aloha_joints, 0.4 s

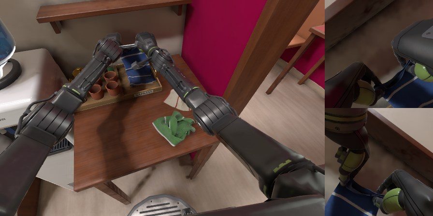R joints 59 -4 -32 37 -31 -3 56, 798 6 140, 75 27 -60, 57 20 80, 0, tips 16 40 124, 17 54 125, 7 45 62, -11 43 56, -22 42 51. L joints 66 7 -51 50 1 -46 55, 783 94 129, 51 -1 -86, -86 -11 -50, 0, tips 15 -41 123, 17 -54 125, 6 -45 63, -10 -43 56, -22 -42 51. Torso joints 374. Base. Head -8 52. Camera 99 -10 536, 61 -9 -79, -14 -99 0
[1.145, 0.115, -0.883, 0.880, 0.018, -0.810, 0.966, 0.00, 0.015, -0.041, 0.123, 0.017, -0.054, 0.125, 0.006, -0.045, 0.063, -0.010, -0.043, 0.056, -0.022, -0.042, 0.051, 1.028, -0.076, -0.559, 0.644, -0.543, -0.056, 0.982, 0.00, 0.016, 0.040, 0.124, 0.017, 0.054, 0.125, 0.007, 0.045, 0.062, -0.011, 0.043, 0.056, -0.022, 0.042, 0.051, 0.374, 0.000, 0.000, 0.000, -0.140, 0.908]

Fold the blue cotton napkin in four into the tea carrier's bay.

[1.145, 0.116, -0.883, 0.881, 0.018, -0.811, 0.966, 0.00, 0.016, -0.052, 0.120, 0.018, -0.044, 0.120, 0.006, -0.045, 0.063, -0.011, -0.042, 0.057, -0.022, -0.042, 0.051, 1.026, -0.061, -0.588, 0.669, -0.522, -0.074, 0.990, 0.00, 0.017, 0.052, 0.120, 0.019, 0.042, 0.120, 0.007, 0.045, 0.062, -0.011, 0.044, 0.055, -0.022, 0.042, 0.051, 0.374, 0.000, 0.000, 0.000, -0.142, 0.907]
